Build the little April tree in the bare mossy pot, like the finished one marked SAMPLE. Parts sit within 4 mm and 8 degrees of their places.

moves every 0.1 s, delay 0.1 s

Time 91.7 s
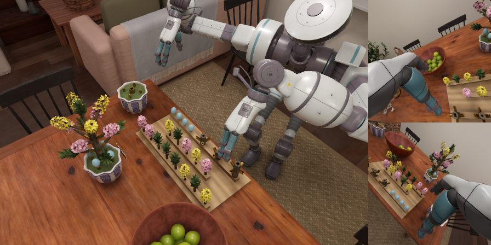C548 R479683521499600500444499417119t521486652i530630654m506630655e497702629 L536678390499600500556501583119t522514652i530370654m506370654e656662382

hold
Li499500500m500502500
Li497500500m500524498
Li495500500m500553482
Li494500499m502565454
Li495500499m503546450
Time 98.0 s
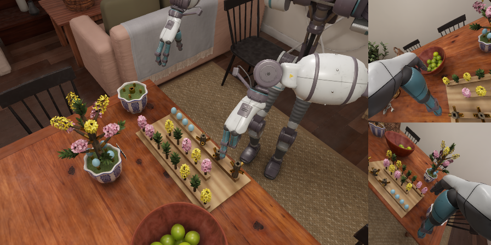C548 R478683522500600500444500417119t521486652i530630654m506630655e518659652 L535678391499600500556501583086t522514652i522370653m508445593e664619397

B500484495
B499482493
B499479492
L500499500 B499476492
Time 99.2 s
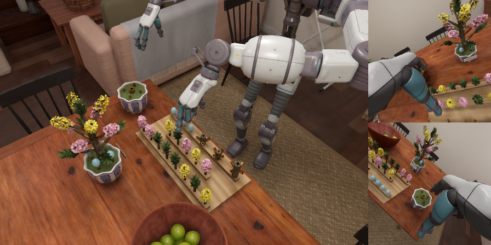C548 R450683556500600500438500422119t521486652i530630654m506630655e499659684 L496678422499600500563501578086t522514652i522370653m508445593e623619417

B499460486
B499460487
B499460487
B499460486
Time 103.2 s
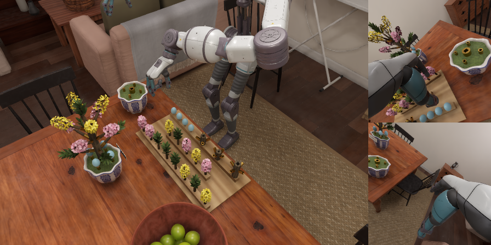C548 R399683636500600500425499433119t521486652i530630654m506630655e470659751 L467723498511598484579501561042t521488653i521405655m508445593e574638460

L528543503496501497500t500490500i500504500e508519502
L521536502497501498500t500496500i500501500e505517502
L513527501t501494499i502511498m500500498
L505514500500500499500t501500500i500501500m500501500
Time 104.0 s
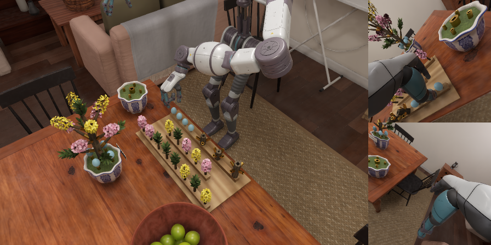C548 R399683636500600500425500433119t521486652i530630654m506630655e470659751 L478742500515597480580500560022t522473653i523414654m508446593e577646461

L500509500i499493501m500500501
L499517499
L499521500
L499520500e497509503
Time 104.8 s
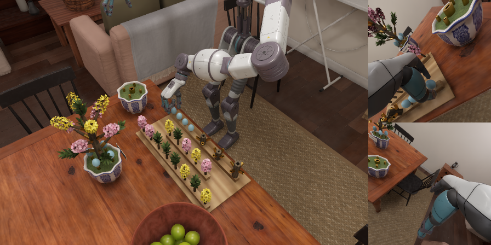C548 R399683636500600500425500433119t521486652i530630654m506630655e470659751 L479754499515597480580500560025t522473653i522411655m508446593e575652463

hold
Lt500497500i500501500
L500501500t500494500i500504500
hold
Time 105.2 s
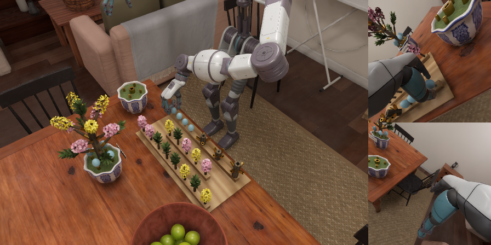C548 R399683636500600500425500433119t521486652i530630654m506630655e470659751 L478754499515597480580500560023t522472653i522412655m508446593e575652463

Lt499495500i500505500
Lt500496500i501505500
Lt500496500i501505500
Lt500496500i500505500
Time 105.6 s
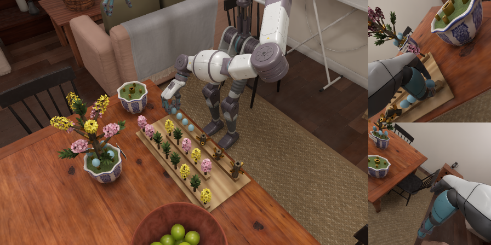C548 R399683636500600500425500433119t521486652i530630654m506630655e470659751 L478754499515597480580500560014t521466653i523418655m508446593e575652463

Lt500498499i500502499m500500499
Lt500497499i500504499m500500496
hold
Lt501495499i501505499m500500496
Lm500500496
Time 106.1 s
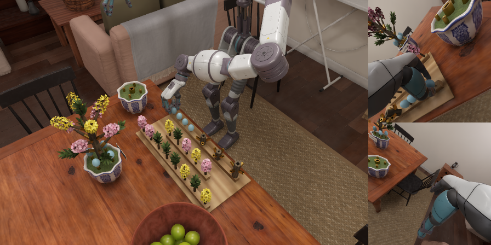C548 R399683636500600500425500433119t521486652i530630654m506630655e470659751 L478754499515597480580500560013t521465653i523419655m509446589e575652463

Lm500500496
L500498500t500495499m500500496
L500488500
L499476500
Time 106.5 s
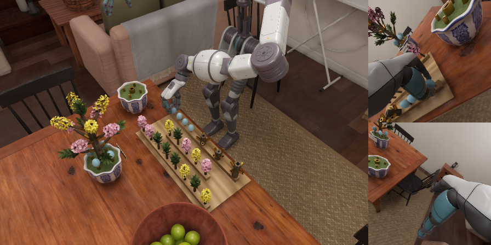C548 R399683636500600500425500433119t521486652i530630654m506630655e470659751 L478753499515597480580500560013t521465653i523419655m509446584e575651462

L493467503e496482497
L485464507e487480499
L475464512e477483503
L467466516e468486507
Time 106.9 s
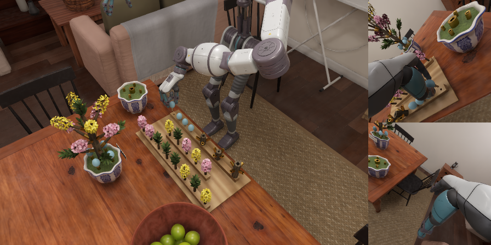C548 R399683636499600500425499433119t521486652i530630654m506630655e470659751 L474739501515597480580501560013t521465653i523419655m509446584e571644462

L461468518e462487510
L459470519e460489513
L458473520499500500500e459490515
L458476521e459491517
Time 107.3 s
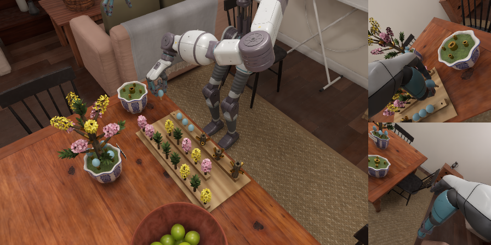C548 R399683636500600500425500433119t521486652i530630654m506630655e470659751 L458726509515597480580500560013t521465653i523419655m509446583e554639467

L458480521e460493519
L458483520e462495520
L465491517e468498519
L473498513
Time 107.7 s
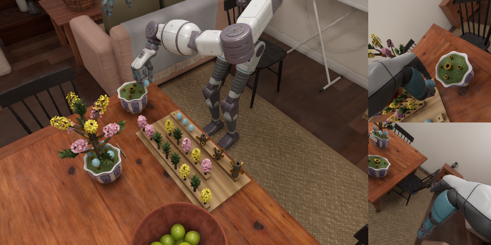C548 R399683636500600500425500433119t521486652i530630654m506630655e470659751 L440718517516597479580500561013t521465653i523419655m509446583e538637475

L485503508
L494506504
L499505500
hold
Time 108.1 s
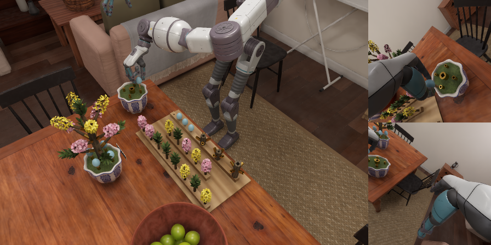C548 R399683636500600500425500433119t521486652i530630654m506630655e470659751 L434719520515597479580500561013t521465653i523419655m509446583e535638477

L500500500t502495499i500504499
hold
L500501500
L500504499
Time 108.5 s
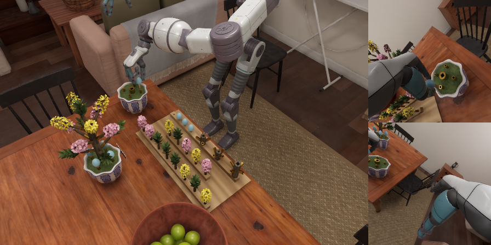C548 R399683636500600500425500433119t521486652i530630654m506630655e470659751 L434720520515597479580501560013t522465653i523419655m509446583e535639477

L500508499
L500508499
L500506500
L500504500
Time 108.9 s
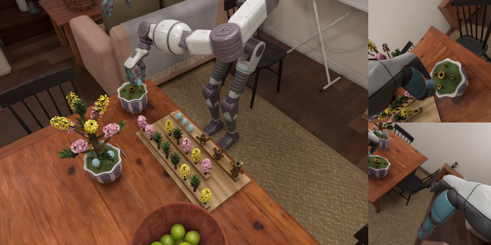C548 R399683636500600500425500433119t521486652i530630654m506630655e470659751 L434722520515597479580501560013t522465653i523419655m509446583e535640478

L500505500
L500507500
L500508501
L500509501t499496499
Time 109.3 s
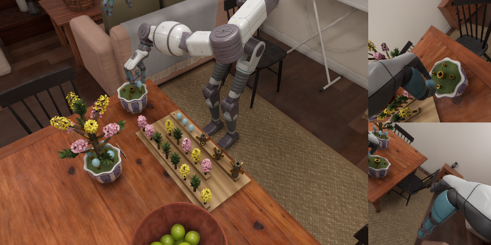C548 R399683636500600500425500433119t521486652i530630654m506630655e470659751 L434725520515597479580501560010t523464653i523420654m509446583e535642478

L500508500
Le499499501
hold
hold
